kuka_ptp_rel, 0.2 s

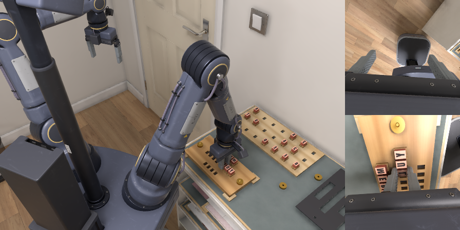R joints -5 19 -38 131 -14 24 102, 291 -342 50, 0 0 -100, -87 50 0, 19. L joints -17 10 2 91 -19 87 21, 405 186 332, 0 0 -100, 0 -100 0, 110. Torso joints 503. Base. Camera -423 -508 984, 65 33 -68, 41 -91 -5

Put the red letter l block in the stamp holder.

R: GRIP(28.8)
